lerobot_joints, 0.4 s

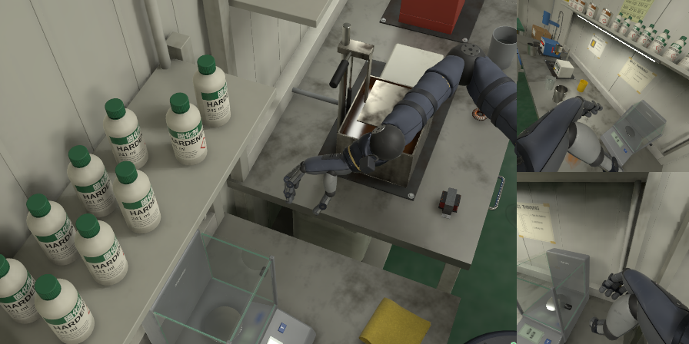R joints 30 89 -26 122 -136 55 -81, 546 -414 1133, 52 28 -81, 70 -69 20, 46, tips 15 16 124, 21 77 125, 4 78 125, -12 79 122, -27 80 109. L joints 52 44 -34 142 -138 80 -61, 470 67 1220, 31 -85 -43, -93 -36 4, 96, tips 15 12 123, 21 -106 124, 4 -106 125, -13 -107 122, -28 -104 102. Torso joints 744. Camera 841 309 2306, -16 -57 -80, -94 34 -6
{"right_j1.pos": 29.7, "right_j2.pos": 89.1, "right_j3.pos": -26.0, "right_j4.pos": 121.7, "right_j5.pos": -135.7, "right_j6.pos": 55.2, "right_j7.pos": -80.6, "right_grip.pos": 48, "right_thumb_x.pos": 15.0, "right_thumb_y.pos": 16.3, "right_thumb_z.pos": 124.0, "right_index_x.pos": 21.0, "right_index_y.pos": 77.5, "right_index_z.pos": 125.4, "right_middle_x.pos": 4.1, "right_middle_y.pos": 77.8, "right_middle_z.pos": 125.1, "right_ring_x.pos": -12.4, "right_ring_y.pos": 78.8, "right_ring_z.pos": 121.7, "right_little_x.pos": -27.5, "right_little_y.pos": 80.1, "right_little_z.pos": 108.7, "left_j1.pos": 52.3, "left_j2.pos": 43.7, "left_j3.pos": -34.2, "left_j4.pos": 142.1, "left_j5.pos": -137.9, "left_j6.pos": 79.6, "left_j7.pos": -61.4, "left_grip.pos": 100, "left_thumb_x.pos": 15.0, "left_thumb_y.pos": 12.0, "left_thumb_z.pos": 123.1, "left_index_x.pos": 21.1, "left_index_y.pos": -105.6, "left_index_z.pos": 124.2, "left_middle_x.pos": 4.0, "left_middle_y.pos": -106.2, "left_middle_z.pos": 125.3, "left_ring_x.pos": -12.6, "left_ring_y.pos": -106.9, "left_ring_z.pos": 121.5, "left_little_x.pos": -28.2, "left_little_y.pos": -104.4, "left_little_z.pos": 102.2, "t1.pos": 743.7}

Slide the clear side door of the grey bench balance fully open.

{"right_j1.pos": 34.3, "right_j2.pos": 68.9, "right_j3.pos": -31.6, "right_j4.pos": 113.0, "right_j5.pos": -149.1, "right_j6.pos": 61.0, "right_j7.pos": -85.5, "right_grip.pos": 48, "right_thumb_x.pos": 15.2, "right_thumb_y.pos": 16.1, "right_thumb_z.pos": 124.0, "right_index_x.pos": 21.0, "right_index_y.pos": 78.1, "right_index_z.pos": 125.1, "right_middle_x.pos": 4.1, "right_middle_y.pos": 77.7, "right_middle_z.pos": 124.8, "right_ring_x.pos": -12.5, "right_ring_y.pos": 78.8, "right_ring_z.pos": 121.7, "right_little_x.pos": -27.4, "right_little_y.pos": 79.9, "right_little_z.pos": 108.7, "left_j1.pos": 52.4, "left_j2.pos": 43.8, "left_j3.pos": -34.0, "left_j4.pos": 142.1, "left_j5.pos": -137.8, "left_j6.pos": 79.6, "left_j7.pos": -61.3, "left_grip.pos": 100, "left_thumb_x.pos": 15.0, "left_thumb_y.pos": 12.0, "left_thumb_z.pos": 123.1, "left_index_x.pos": 21.1, "left_index_y.pos": -105.6, "left_index_z.pos": 124.2, "left_middle_x.pos": 4.0, "left_middle_y.pos": -106.2, "left_middle_z.pos": 125.3, "left_ring_x.pos": -12.6, "left_ring_y.pos": -106.9, "left_ring_z.pos": 121.5, "left_little_x.pos": -28.2, "left_little_y.pos": -104.4, "left_little_z.pos": 102.2, "t1.pos": 743.1}
